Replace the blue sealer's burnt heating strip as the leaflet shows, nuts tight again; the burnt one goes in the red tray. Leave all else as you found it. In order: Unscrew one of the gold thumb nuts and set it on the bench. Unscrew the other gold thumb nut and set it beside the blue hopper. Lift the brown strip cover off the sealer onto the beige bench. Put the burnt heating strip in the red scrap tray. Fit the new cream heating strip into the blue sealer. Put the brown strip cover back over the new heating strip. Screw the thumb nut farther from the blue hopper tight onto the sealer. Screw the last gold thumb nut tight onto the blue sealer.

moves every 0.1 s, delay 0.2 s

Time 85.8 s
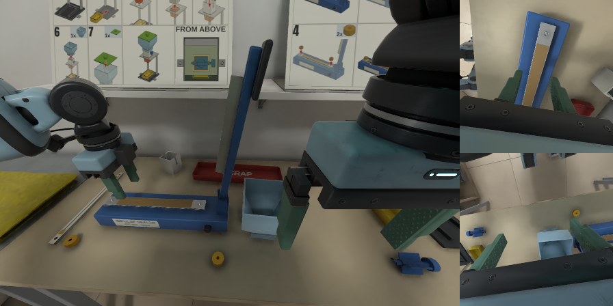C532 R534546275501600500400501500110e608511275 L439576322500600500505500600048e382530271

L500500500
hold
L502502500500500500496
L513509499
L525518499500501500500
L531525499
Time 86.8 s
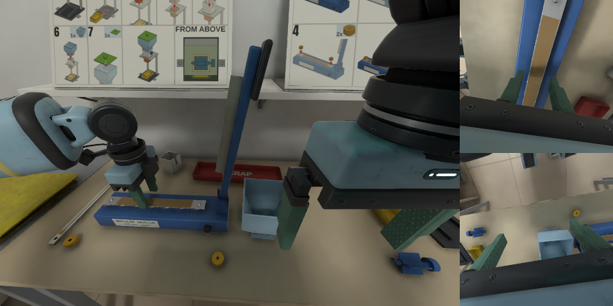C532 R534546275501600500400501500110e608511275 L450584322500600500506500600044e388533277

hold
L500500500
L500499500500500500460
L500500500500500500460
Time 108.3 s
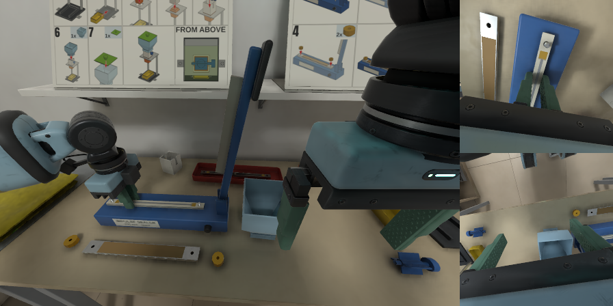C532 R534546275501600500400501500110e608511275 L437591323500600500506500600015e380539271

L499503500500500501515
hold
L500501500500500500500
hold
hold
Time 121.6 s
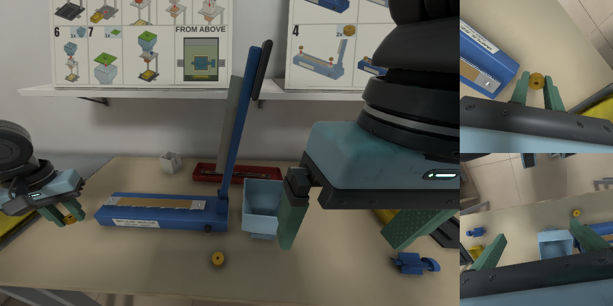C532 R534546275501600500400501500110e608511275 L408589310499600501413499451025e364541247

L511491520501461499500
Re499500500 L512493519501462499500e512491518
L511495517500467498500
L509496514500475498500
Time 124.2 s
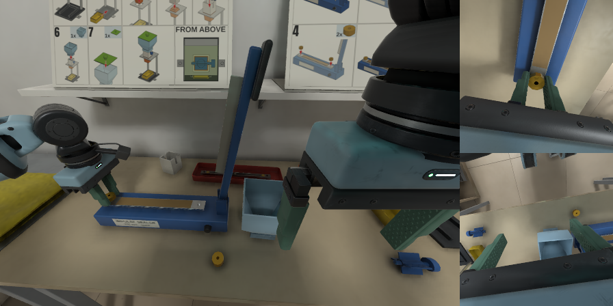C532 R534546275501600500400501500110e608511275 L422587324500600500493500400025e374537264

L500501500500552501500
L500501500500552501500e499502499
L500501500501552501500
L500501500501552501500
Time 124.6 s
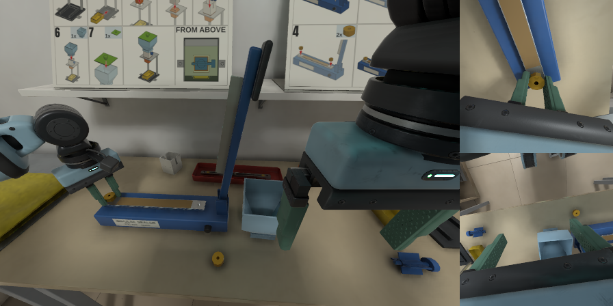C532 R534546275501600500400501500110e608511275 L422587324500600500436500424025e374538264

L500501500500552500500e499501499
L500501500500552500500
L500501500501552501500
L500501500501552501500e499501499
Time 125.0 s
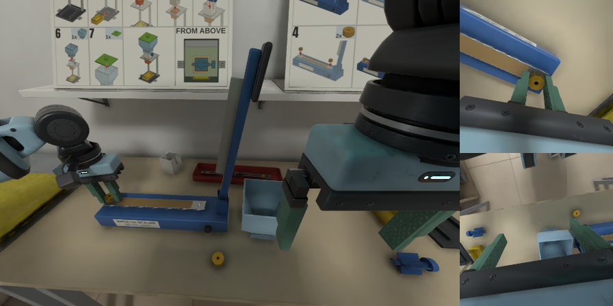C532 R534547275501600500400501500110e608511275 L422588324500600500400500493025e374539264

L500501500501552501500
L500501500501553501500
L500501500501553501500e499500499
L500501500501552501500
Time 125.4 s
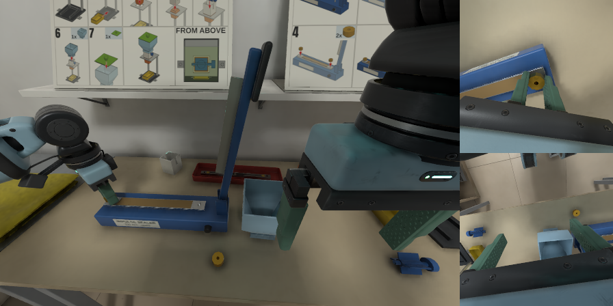C532 R534547275501600500400501500110e608511275 L422588324501600500425501566025e374540264

L500501500501552501500
L500501500501552501500
L500501500501552501500e500501500
L500501500501552501500
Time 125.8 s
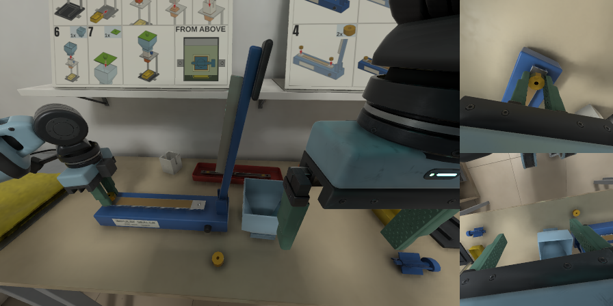C532 R534546275501600500400501500110e608511275 L422587324501600499496501600025e374540264

L500501500501552501500e500499500
L500501500501552500500
L500501500501552500500
L500501500501552500500e499502499
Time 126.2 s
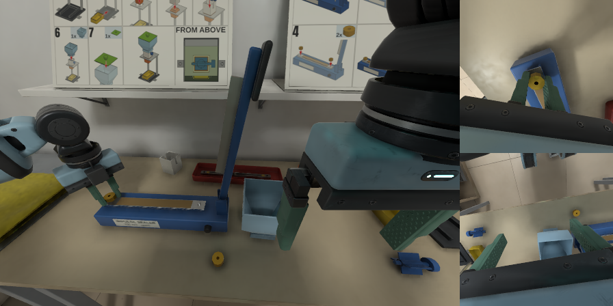C532 R534546275501600500400501500110e608511275 L422587324500600499561501579025e374540264

L500501500501552500500
L500501500501552500500e499501499
L500501500501552500500
L500501499501549500500
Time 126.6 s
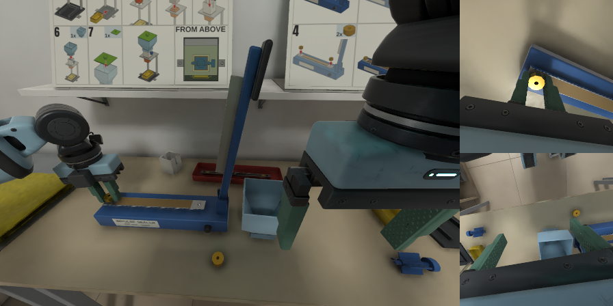C532 R534546275501600500400501500110e608511275 L422587324500600499599500512025e374541264

L500501499501530500500e498499497
L500501500501507500510
L500501500500479500500
L500500500500457499500
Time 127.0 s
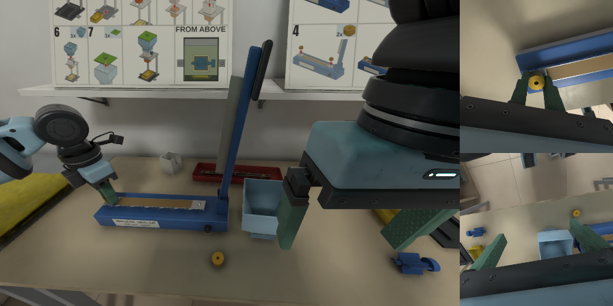C532 R534546275501600500400501500110e608511275 L422588324500600500586500449026e374542264

L500500500500449499500e500498500
L500500500500447500500
L500499500500447500500
L500500500499448499500e501498501
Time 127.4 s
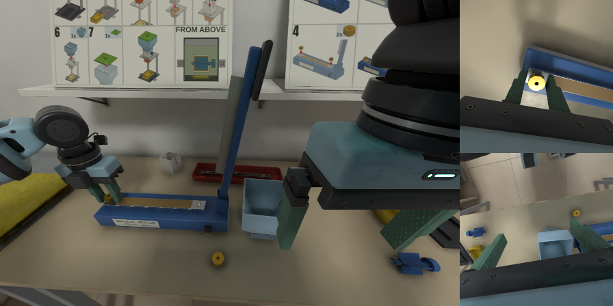C532 R534546275501600500400501500110e608511275 L422588324500600500600500509035e374541264

L500500500499448499500
L500500500500447500500
L500500500500447500500e501498501
L500500500500447499500
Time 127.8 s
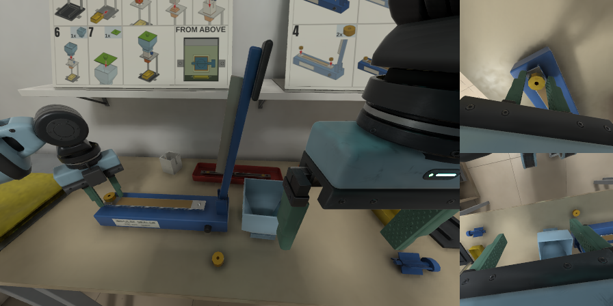C532 R534546275501600500400501500110e608511275 L422588324500600500570500571035e374540264

L500500500500447499500
L500500500499448499500e501497501
L500500500499448499500
L500500500499447500500
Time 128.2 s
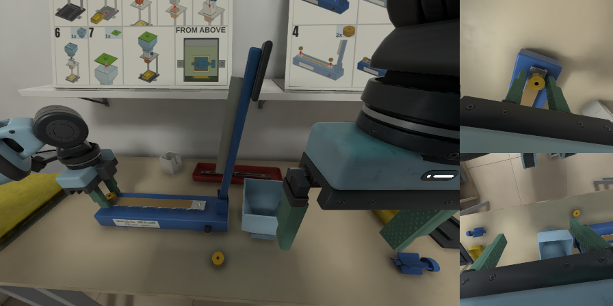C532 R534546275501600500400501500110e608511275 L422588324500600500487500599035e374541264

L500500500499447500500e501497501
L500500500500448500500
L500500500500448499500
L500500500500447499500e500499500
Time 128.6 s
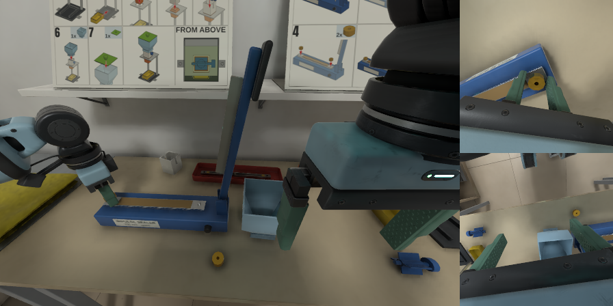C532 R534546275501600500400501500110e608511275 L422588324500600500419500559035e374539264

L500500500499447499500
L500500500500447499500e499496498
L500500500500447500500
L500499500499448500500
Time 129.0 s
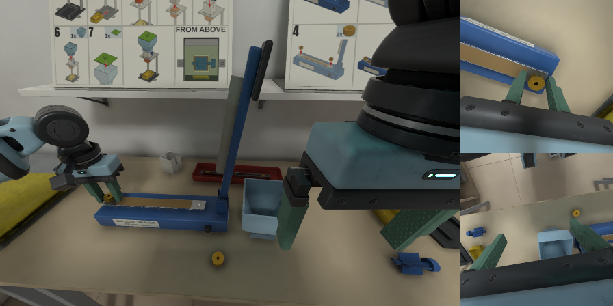C532 R534546275501600500400501500110e608511275 L422588324500600500402500482035e374539264

L500500500499448499500
L500500500500447499500e499497499
L500500500500447500500
L500500500500448500500
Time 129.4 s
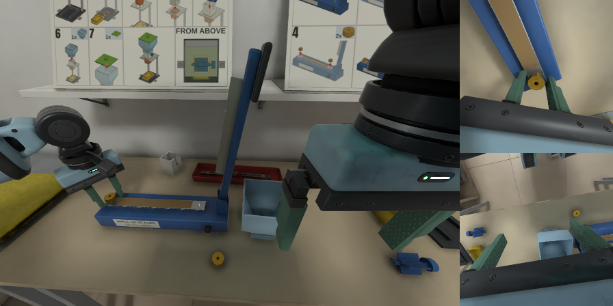C532 R534547275501600500400501500110e608511275 L422588324500600500445500417035e374539264

L500499500500448499500e499497499
L500499500500451499500
L500499500500469500500
hold
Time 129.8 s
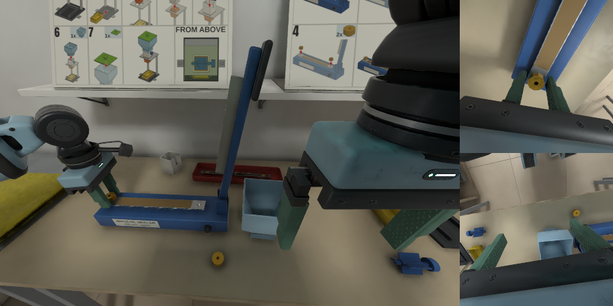C532 R534546275501600500400501500110e608511275 L422587324500600500521500402035e374537264

hold
L500500500500500499465
hold
L500500500500500500500
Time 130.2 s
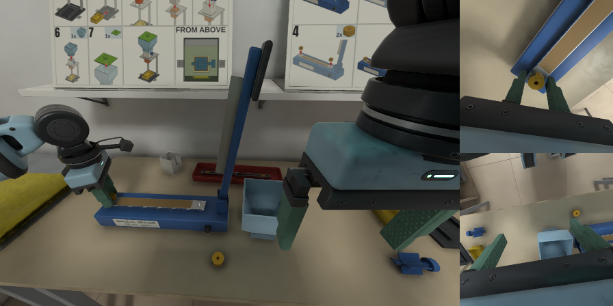C532 R534546275501600500400501500110e608511275 L422588324500600500538500408035e374537264

hold
hold
hold
L500500500500523501500
L500500500500545501500e500499501
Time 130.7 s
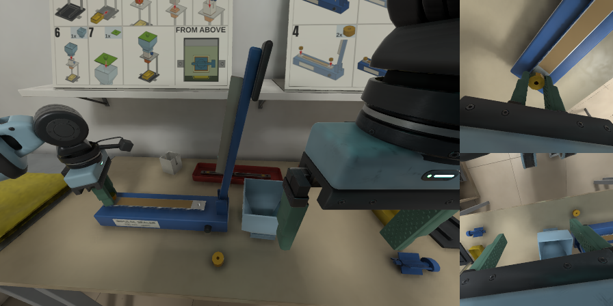C532 R534546275501600500400501500110e608511275 L422588324500600500539500408025e374537263

L500500500500552501500
L500500500501553501500
L500500500501553501500
L500500500501552501500e499500499
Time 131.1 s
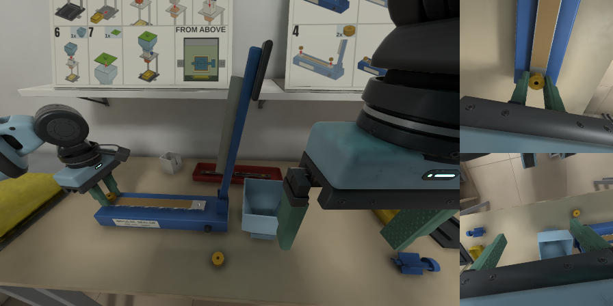C532 R534546275501600500400501500110e608511275 L422587324500600500476500403025e374537264

L500500500501552500500
L500501500501553500500
L500501500501553501500e499500499
L500500500501553501500
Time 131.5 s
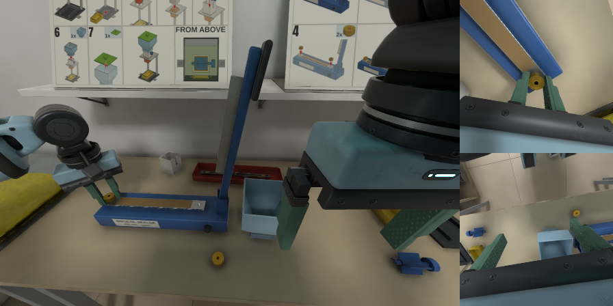C532 R534546275501600500400501500110e608511275 L422587324500600500413500450025e374538264

L500501500501553500500
L500501500500553501500
L500500500501553501500e500500500
L500500500501552501500
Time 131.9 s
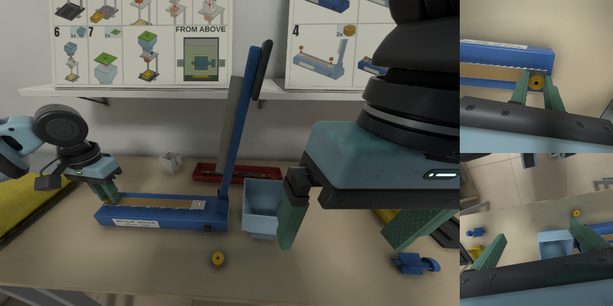C532 R534546275501600500400501500110e608511275 L422587324500600500404500529025e374539264

L500500500501552501500
L500501500501553501500e500499500
L500501500501553501500
L500501500501553501500
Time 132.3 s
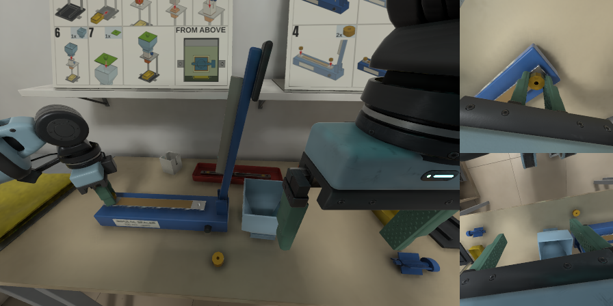C532 R534546275501600500400501500110e608511275 L422588324501600499454501589025e374540264

L500500500501553501500
L500500500501552501500e499501499
L500500500501552500500
L500501500501553500500e499501499
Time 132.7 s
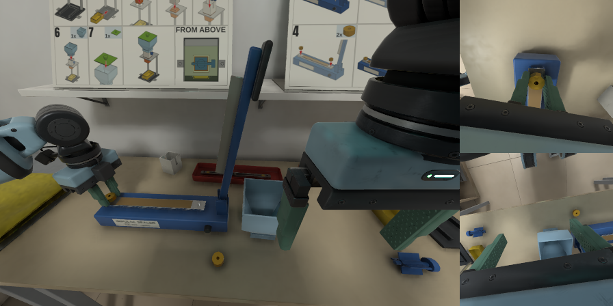C532 R534546275501600500400501500110e608511275 L422588324500600499533501594025e374541264

L500501500502553500500
L500501500502553500500
L500501500501553500500e500500500
L500501500501553500500
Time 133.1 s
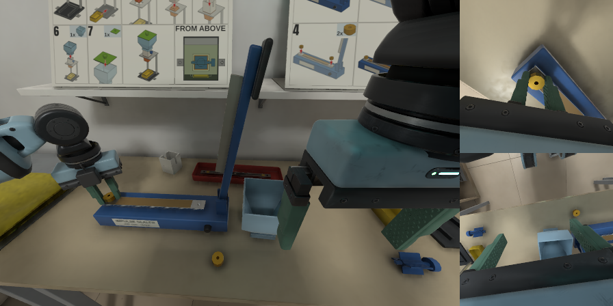C532 R534546275501600500400501500110e608511275 L422587324500600499586500551025e374540264

L500501500501553500500
L500501499501549500500e500500500
L500500499501530500500
L500500500500506500510
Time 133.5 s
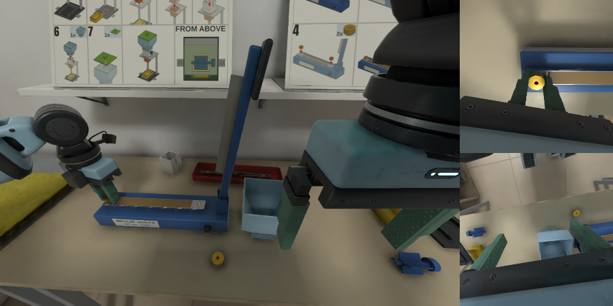C532 R534546275501600500400501500110e608511275 L422587324500600500593500463025e374541264

L500500500500479500500
L500500500500458500500
L500500500500449500500e500499500
L500500500500447500500
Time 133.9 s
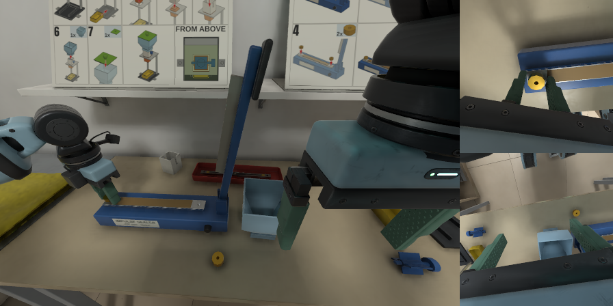C532 R534546275501600500400501500110e608511275 L422587324500600500595500469035e374541264

L500500500500447499500e499497498
L500500500499447499500
L500500500499447499500
L500501500500448500500e500498500
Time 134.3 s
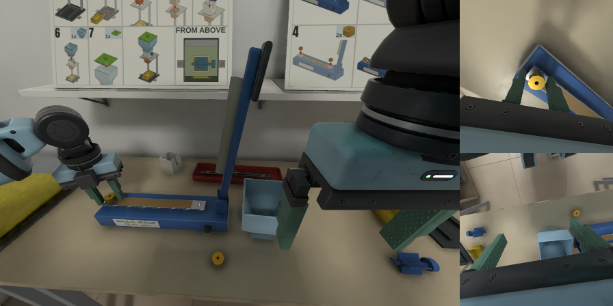C532 R534547275501600500400501500110e608511275 L422588324500600500588500547035e374541264

L500499500500448500500
L500499500499447499500
L500500500499447499500e500499500
L500501500500447500500
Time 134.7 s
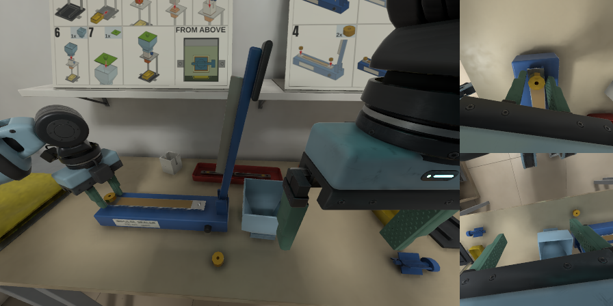C532 R534546275501600500400501500110e608511275 L422588324500600500527500596035e374540264

L500500500500448500500e501497501
L500499500499448499500
L500500500499447499500
L500501500500447500500e500498500
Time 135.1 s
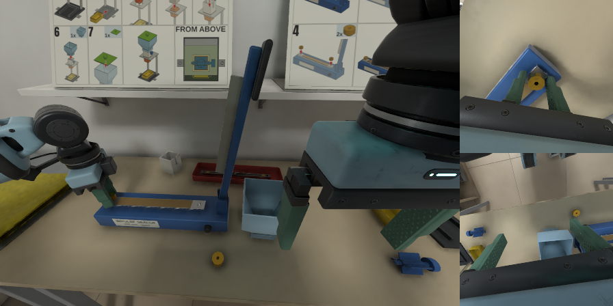C532 R534546275501600500400501500110e608511275 L422587324500600500449500586035e374539264

L500500500500447500500
L500499500500448499500
L500500500499448499500e499497498
L500500500499447499500
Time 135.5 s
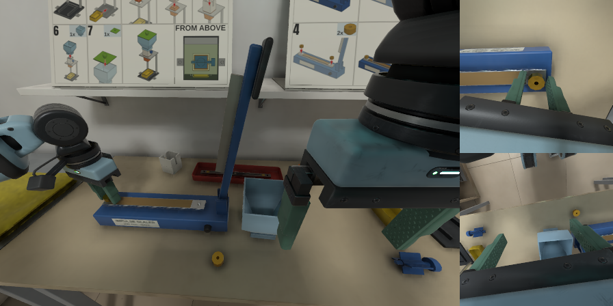C532 R534546275501600500400501500110e608511275 L422587323500600500405500532035e374538264

L500500500500447500500
L500501500500447500500e500497500
L500500500500448499500
L500499500500448499500
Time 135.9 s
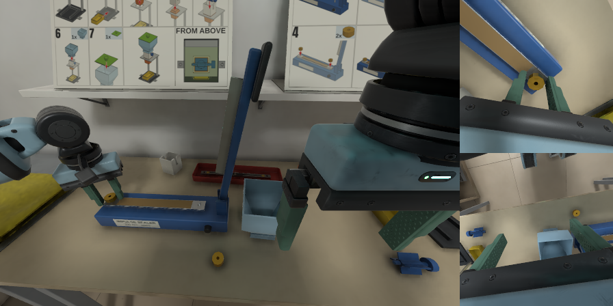C532 R534547275501600500400501500110e608511275 L422588324500600500417500445035e374539264

L500500500499447499500
L500500500499447499500e500497500
L500500500500447500500
L500500500500451500500
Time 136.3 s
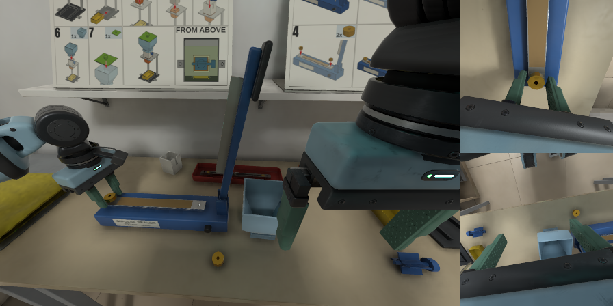C532 R534546275501600500400501500110e608511275 L422588324500600500482500402035e374538264

L500500500500470500500
L500500500500490500500
hold
L500500500500500500465
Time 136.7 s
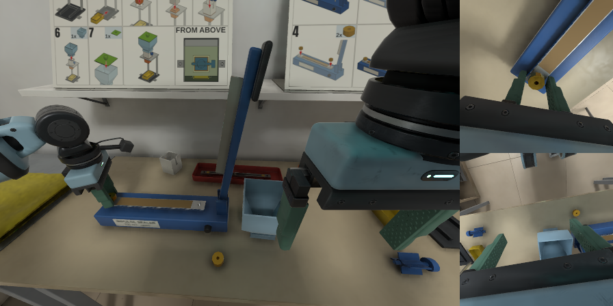C532 R534546275501600500400501500110e608511275 L422588324500600500538500408035e374538264

hold
hold
hold
hold
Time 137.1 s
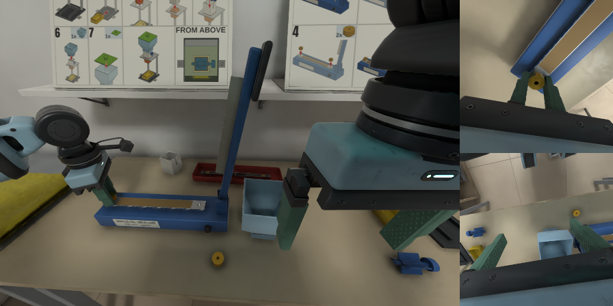C532 R534546275501600500400501500110e608511275 L422588324500600500539500408026e374538264

hold
L500500500500523500500e499498499
L500500500500545500500
L500500500500552500500
L500500500501553501500e499500499
L500500500501553501500
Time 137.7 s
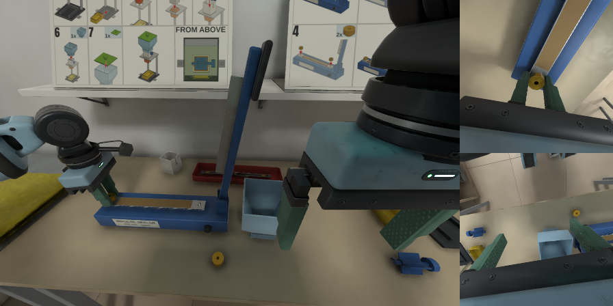C532 R534546275501600500400501500110e608511275 L422588324500600500506500400025e374537264

L500500500501552501500
L500500500501553500500
L500500500501553500500e499500499
L500500500501553501500
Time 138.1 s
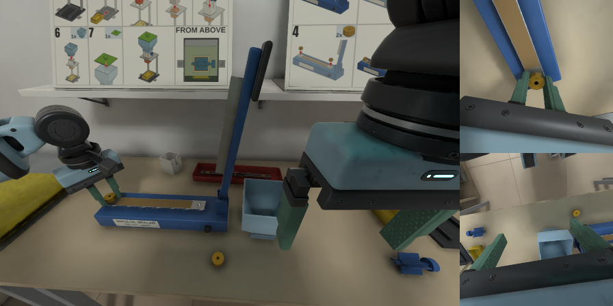C532 R534546275501600500400501500110e608511275 L422588324500600500432500427025e374538264

L500500500501553501500
L500500499501552501500e499501499
L500500499501552501500
L500500499500553501500
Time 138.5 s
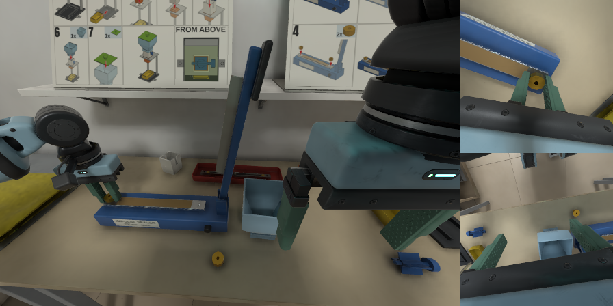C532 R534546275501600500400501500110e608511275 L422588324500600500400500499025e374539264

L500500500500553501500e500500500
L500500500501553501500
L500500500501553501500
L500500500501553501500e500499500
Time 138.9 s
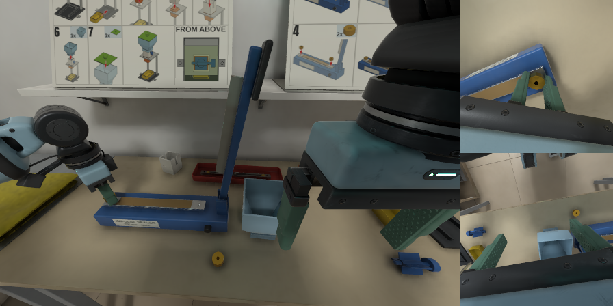C532 R534546275501600500400501500110e608511275 L422588324501600500430501571025e374540264

L500500500501553501500
L500500500501552501500
L500500500502552501500
L500500500502553501500e499501499
